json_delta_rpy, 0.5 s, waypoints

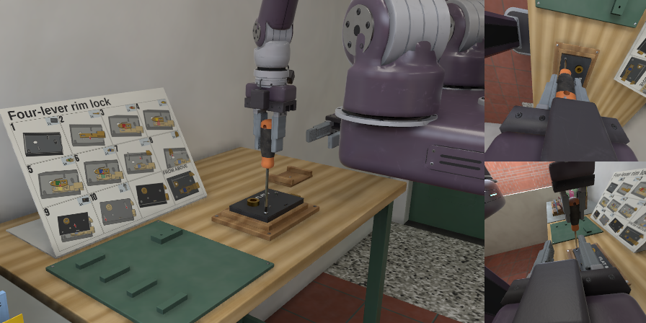R 309 -118 179, 17 98 -11, 99 -17 3, 50. L 363 10 182, 0 1 -100, 100 -3 0, 32. Base. Camera -158 789 424, 58 -76 -29, -79 -61 1

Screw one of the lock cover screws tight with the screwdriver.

{"right": {"position": {"x": 0.2, "y": 0.0, "z": 0.0}}, "left": {"position": {"x": -0.2, "y": 0.8, "z": -1.8}, "rotation": {"roll": -0.7, "pitch": 0.4, "yaw": -58.7}, "grip": 0.23}, "base": {"forward": -0.1, "left": 0.1, "turn_left": 0.0}}
